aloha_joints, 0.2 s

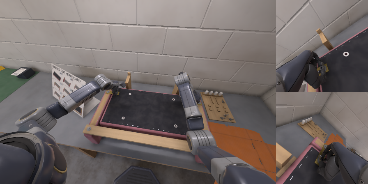R joints 3 46 -17 60 -26 -106 87, 586 -269 159, -1 0 -100, 9 -100 0, 5, tips 17 32 107, 18 59 109, 7 45 63, -10 43 56, -22 41 51. L joints 52 62 -86 84 39 -60 41, 594 251 160, 0 -1 -100, -100 -6 0, 5, tips 18 -32 107, 18 -59 108, 7 -45 63, -11 -43 56, -22 -42 51. Torso joints 699. Base. Camera 113 13 738, 66 10 -75, 16 -99 0
[0.908, 1.081, -1.509, 1.469, 0.676, -1.048, 0.720, 0.05, 0.018, -0.032, 0.107, 0.018, -0.059, 0.108, 0.007, -0.045, 0.063, -0.011, -0.043, 0.056, -0.022, -0.042, 0.051, 0.047, 0.796, -0.301, 1.049, -0.445, -1.849, 1.525, 0.05, 0.017, 0.032, 0.107, 0.018, 0.059, 0.109, 0.007, 0.045, 0.063, -0.010, 0.043, 0.056, -0.022, 0.041, 0.051, 0.699, 0.000, 0.000, 0.000]

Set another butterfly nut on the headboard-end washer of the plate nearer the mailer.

[0.907, 1.082, -1.508, 1.467, 0.678, -1.049, 0.719, 0.09, 0.018, -0.029, 0.107, 0.018, -0.062, 0.108, 0.007, -0.045, 0.063, -0.011, -0.043, 0.056, -0.022, -0.042, 0.051, 0.048, 0.800, -0.300, 1.046, -0.445, -1.849, 1.524, 0.08, 0.017, 0.030, 0.107, 0.018, 0.062, 0.109, 0.007, 0.045, 0.063, -0.010, 0.042, 0.056, -0.021, 0.041, 0.051, 0.699, 0.000, 0.000, 0.000]
